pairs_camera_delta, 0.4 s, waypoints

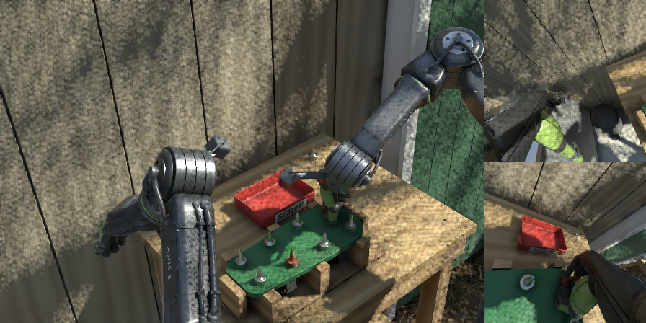R 174 104 1286, 7 81 59, -5 -58 81, 9, tips 17 30 107, 18 63 108, 6 44 75, -10 40 66, -21 39 59. L -140 138 950, 6 81 59, 85 27 -46, 96, tips 15 12 123, 21 -106 124, 4 -106 125, -13 -107 122, -28 -104 102. Base. Camera 918, -6 -81 -59

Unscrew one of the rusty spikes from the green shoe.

R: position x=-1 y=+0 z=+3 rotation rx=-2.8 ry=-28.4 rz=-20.6 grip=-9 thumb thumb_x=+3 thumb_y=+20 thumb_z=-11 index index_x=+5 index_y=-21 index_z=-13 middle middle_x=+0 middle_y=+0 middle_z=-5 ring ring_x=+0 ring_y=+0 ring_z=-5 little little_x=+1 little_y=+0 little_z=-4 | L: position x=+0 y=-1 z=+0 rotation rx=+0.0 ry=+0.0 rz=-0.1 | base forward=-1 left=-1 turn_left=+0.0
